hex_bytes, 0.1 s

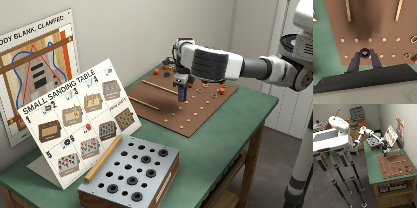R 105 815 1238, 0 100 1, 39 0 92, 31. Base. Camera 1758, 0 57 82, 100 0 0

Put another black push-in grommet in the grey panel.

8066CF7DF800800800FF0800800800
